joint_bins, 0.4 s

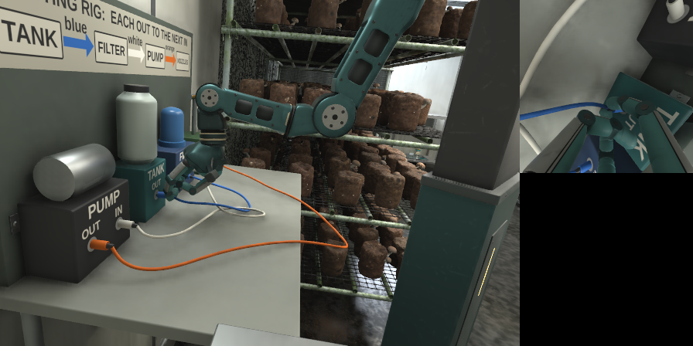R joints -43 13 86 9 -105 4, 384 323 50, 35 45 -82, 68 47 56, 17, tips 0 30 106, 8 5 149, -9 5 150. Torso joints 811. Base. Camera -246 669 333, 69 -67 -28, -68 -73 9

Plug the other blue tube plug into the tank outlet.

128 133 123 128 128 128 45 128 128 128 128 128 128 128 128 128 128 128 128 128
